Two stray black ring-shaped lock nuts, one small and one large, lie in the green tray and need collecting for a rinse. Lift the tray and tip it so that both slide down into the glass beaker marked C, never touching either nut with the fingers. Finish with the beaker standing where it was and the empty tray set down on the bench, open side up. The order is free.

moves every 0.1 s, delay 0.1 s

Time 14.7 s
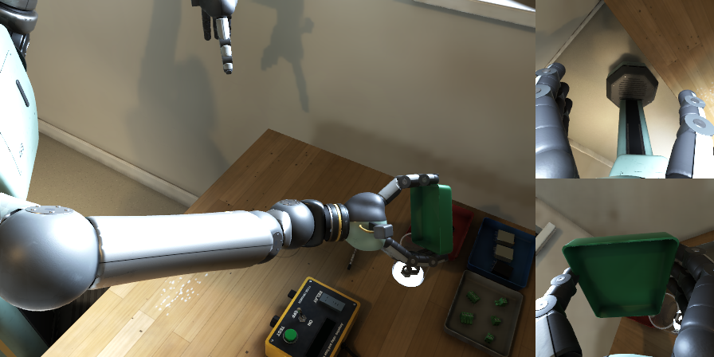C545 R568640362599513510498571429104t500436645i523558646m500558647r477558646e447589311 L478621470500600500522500402126t500576645i523426647m500426647r477426647e403548493

R489493500499500519500
R485494501499501519500
R481494502500502519500
R477494505500504519500e498484510
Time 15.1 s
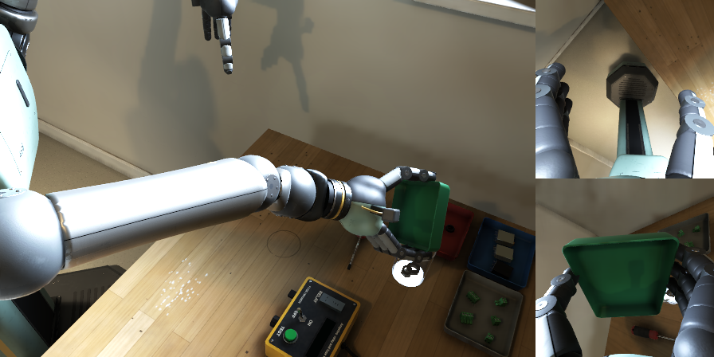C545 R563638362591541510477568430104t500436645i523558646m500558647r477558646e442581309 L478621470500600500522500402126t500576645i523426647m500426647r477426647e403548493

R473497507500505518500
R468500509501507518500
R465503511501508518500
R463504512501509517500e504488518
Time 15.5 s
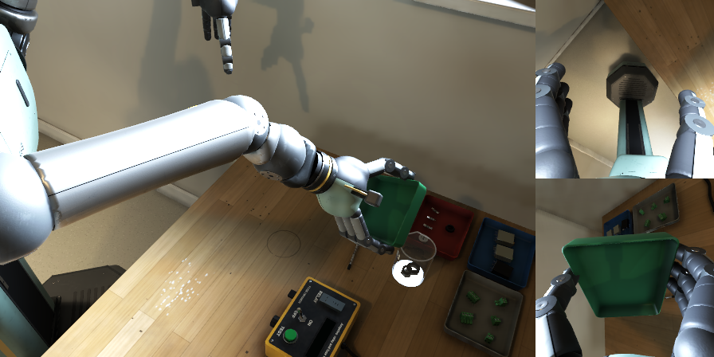C545 R550638365577563504454560434104t500436645i523558646m500558647r477558646e441574313 L478621470500600500522500402126t500576645i523426647m500426647r477426647e404548493

R461506513502510516500e507496514
R460507514503511515500e507497514
R460509514503511515500e505494516
R459510515504511515500e505494516
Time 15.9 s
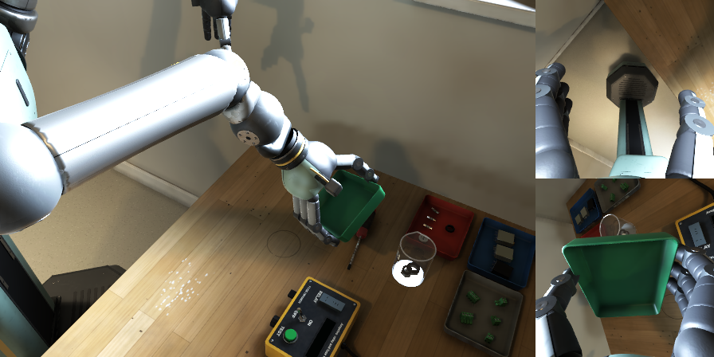C545 R533641371561579497432549446104t500436645i523558646m500558647r477558646e441570319 L478621470500600500522500402126t500576645i523426647m500426647r477426647e404548493

R458509517504512514500e505495515
R458510517505512513500e503493515
R459511517506513513500
R460510517506513513500
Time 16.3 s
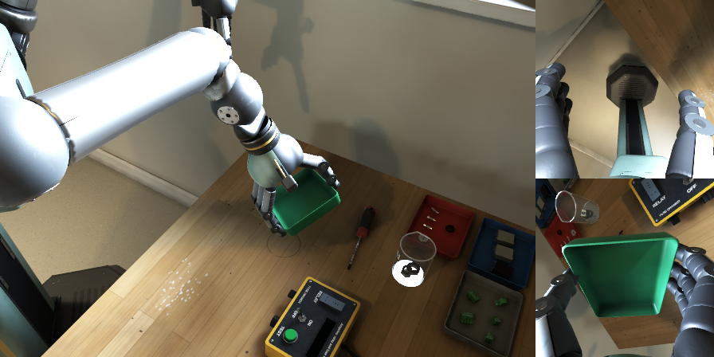C545 R515646378543590494415537463104t500436645i523558646m500558647r477558646e442567324 L478621470500600500522500402126t500576645i523426647m500426647r477426647e404548493

R461510517506513512500
R462510518507514511500
R464510518508514511500
R466509518508514510500
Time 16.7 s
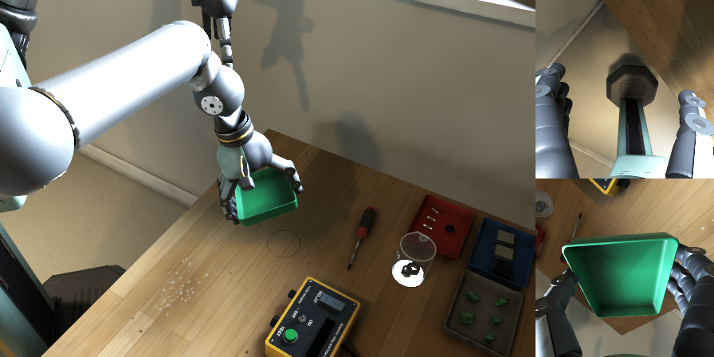C545 R499651385526597497404525485104t500436645i523558646m500558647r477558646e443566326 L478621470500600500522500402126t500576645i523426647m500426647r477426647e404548493

R467509518508514509500
R469511519508515508500e507512497
R472513518508515508500e508515495
R475516518509515507500e508516494
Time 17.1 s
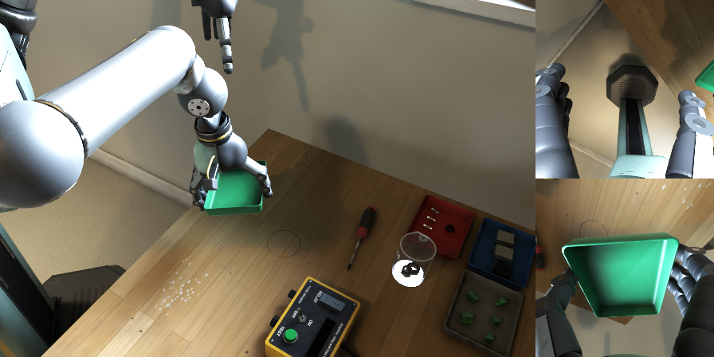C545 R485656394513599504401513509104t500436645i523558646m500558647r477558646e445569325 L478621470500600500522500402126t500576645i523426647m500426647r477426647e404548493

R477520518509515506500e509517494
R479527518508516505500e511520496
R482534516507515503500e513523500
R486542512504511502500e515524503
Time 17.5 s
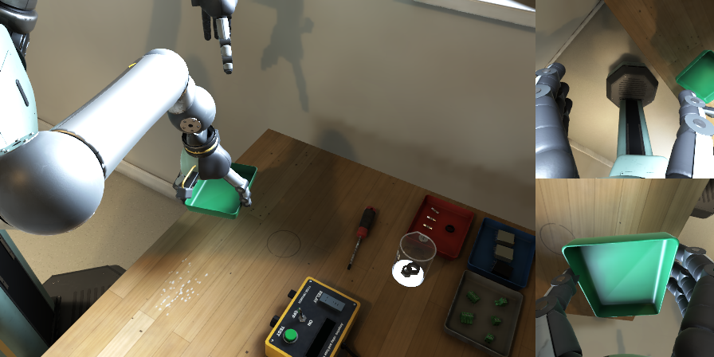C545 R476666402507599514406502533104t500436645i523558646m500558647r477558646e448576323 L478621470500600500522500402126t500576645i523426647m500426647r477426647e404548493

R493544507502506501500e513518508
R497538504501503500500
R498528501
R498519500
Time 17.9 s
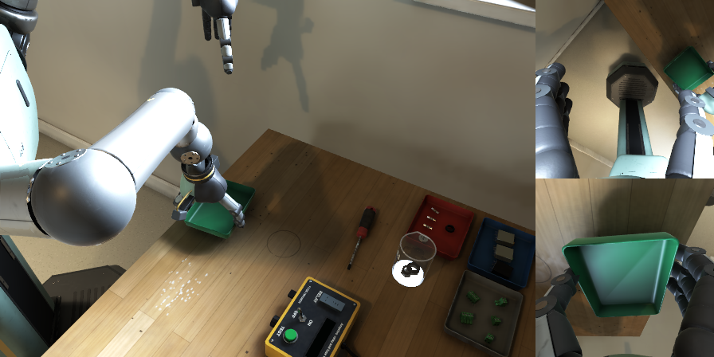C545 R473684404507598516409500541104t500436645i523558646m500558647r477558646e454585326 L478621470500600500522500402126t500576645i523426647m500426647r477426647e404549492

R499512500
R499505500
hold
R499499500
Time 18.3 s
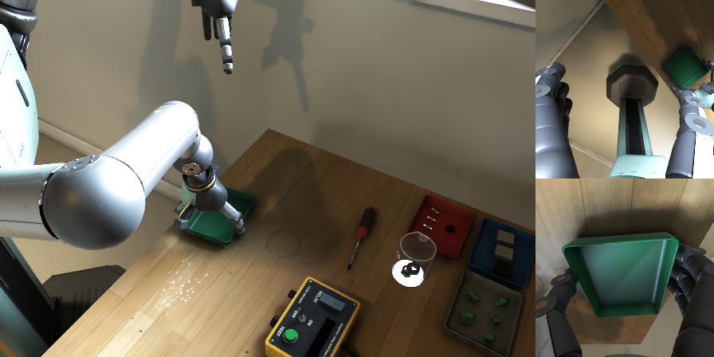C545 R473689404508598516409500541104t500436645i523558646m500558647r477558646e455588327 L478621470500600500522500402126t500576645i523426647m500426647r477426647e403548493

hold
Rt500510502i500495501m500494501r500493502
Rt500503500i500498500m500498500r500498500
Rt500499500i500501500m500501500r500501500
hold
Rt500499500i500501500m500501500r500501500
Ri500501500m500501500r500501500
Rt500498500i500503500m500503500r500503500
Rt500494500i500508500m500507500r500507500
Rt500492500i500510500m500510500r500510500
Rt500495501i500508501m500511500r500510500
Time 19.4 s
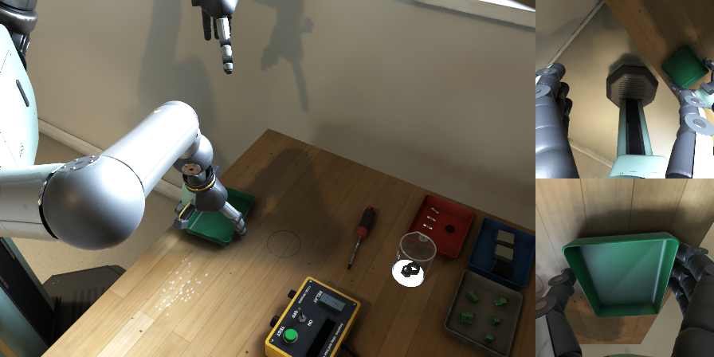C545 R473689404508598516409500541112t500432645i523562646m500562647r477562646e455588327 L478621470500600500522500402126t500576645i523426647m500426647r477426647e404548492

Rt500495500i500506500
Ri500505500m500505500r500504500
Rt500498500m500502500
hold
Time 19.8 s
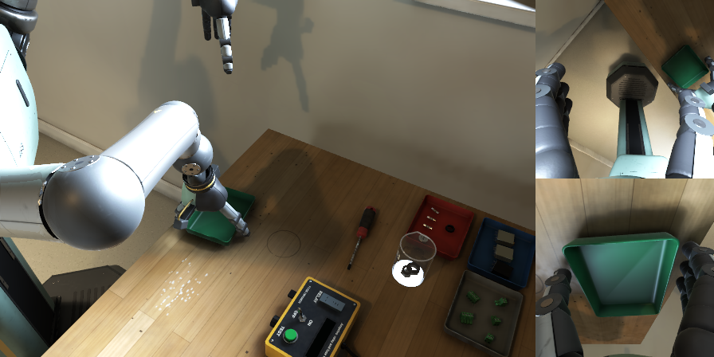C545 R473689404508598516409500541126t500424645i523573646m500574646r477574646e455588327 L478621470500600500522500402126t500576645i523426647m500426647r477426647e404548492

R499497500
R499488500
R499475500
R499462501e490482495
R499453501e488480495
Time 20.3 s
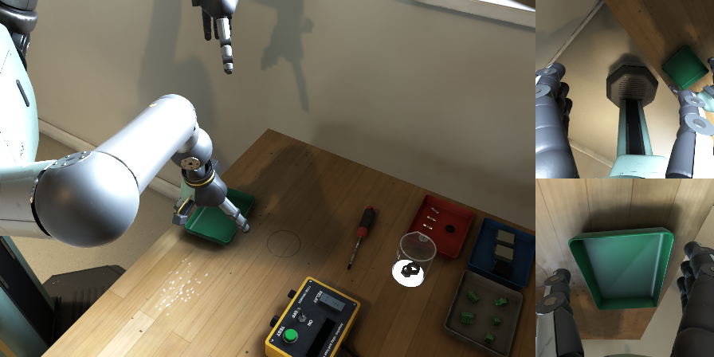C545 R473684404508598516409500541126t500424645i523574646m500574646r477574646e454585326 L478621470500600500522500402126t500576645i523426647m500426647r477426647e404548492

R499450500e487479497
R499454500e487480498
R500463500e490484500
R500473501
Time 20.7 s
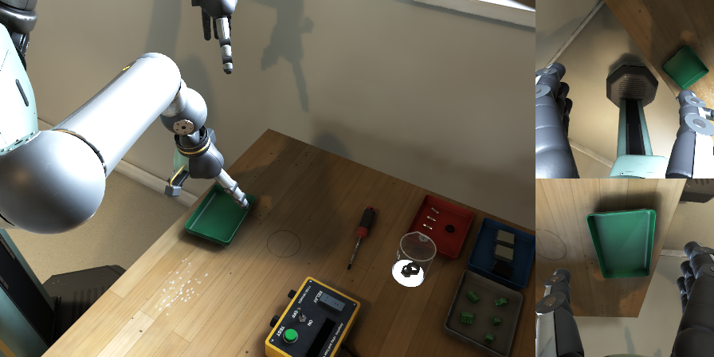C545 R473664404508598517409500541126t500424645i523574646m500574646r477574646e448576323 L478621470500600500522500402126t500576645i523426647m500426647r477426647e404548493

R499487500
hold
hold
hold
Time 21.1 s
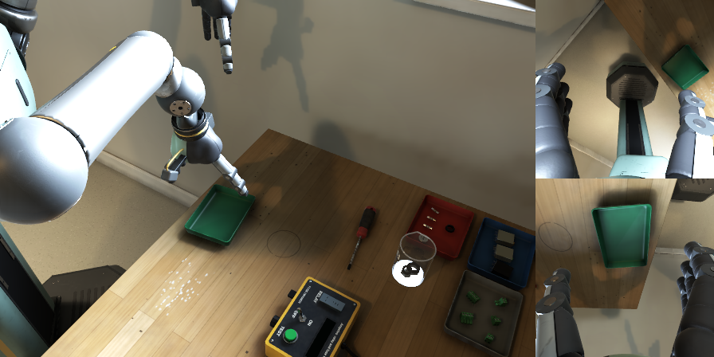C545 R473657404507598517409500541126t500424645i523574646m500574646r477574646e445572323 L478621470500600500522500402126t500576645i523426647m500426647r477426647e404548493

hold
R499499501
hold
hold
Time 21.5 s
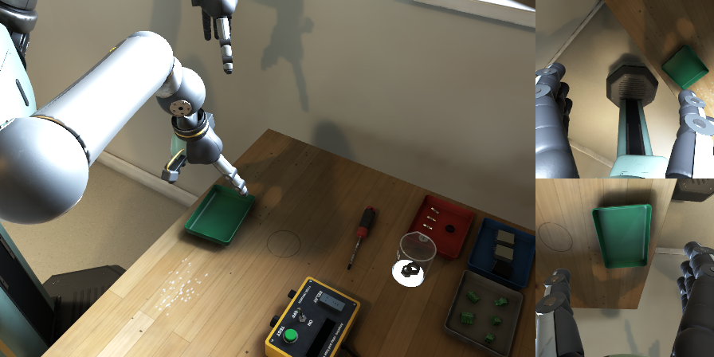C545 R473657404507598516409500541126t500424645i523574646m500574646r477574646e446572323 L478621470500600500522500402126t500576645i523426647m500426647r477426647e404548493

hold
hold
hold
hold
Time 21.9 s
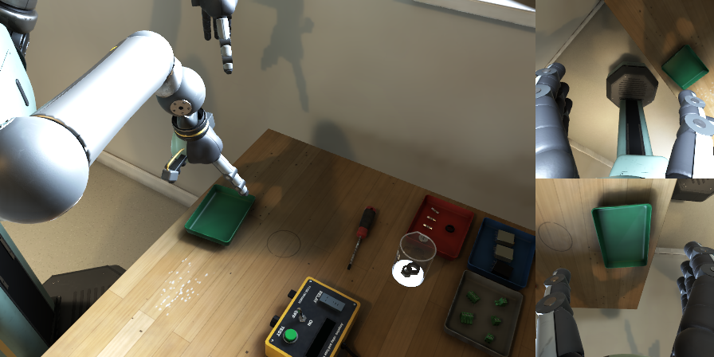C545 R473657404507598516409500541126t500424645i523574646m500574646r477574646e446572323 L478621470500600500522500402126t500576645i523426647m500426647r477426647e404548493

done
